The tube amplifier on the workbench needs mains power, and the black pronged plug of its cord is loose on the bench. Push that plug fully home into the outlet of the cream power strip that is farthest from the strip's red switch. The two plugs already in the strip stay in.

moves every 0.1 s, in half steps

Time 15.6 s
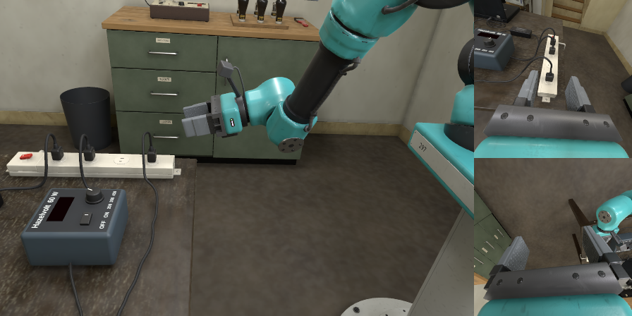C530 R544523469499600500502500400094 L481582413404526492492500600050

hold
hold
hold
hold
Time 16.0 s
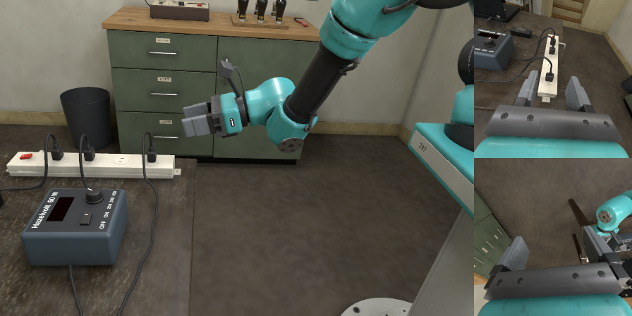C530 R544523469499600500502500400094 L481582413404526492492500600050

hold
hold
hold
hold
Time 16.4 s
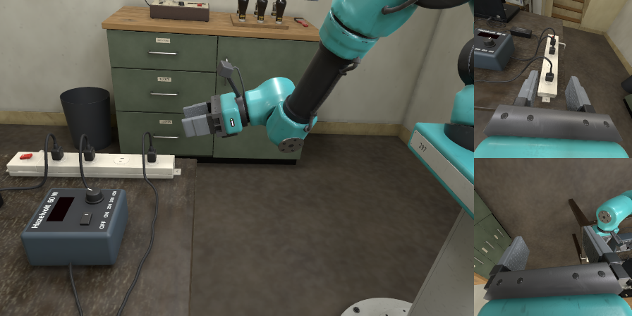C530 R544523469499600500502500400094 L481582413404526492492500600050

hold
hold
hold
hold
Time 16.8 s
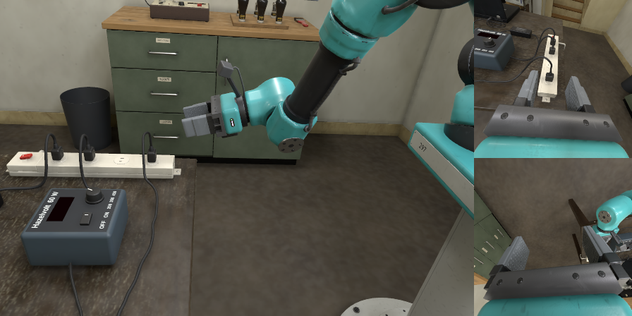C530 R544523469499600500502500400094 L481582413404526492492500600050

done
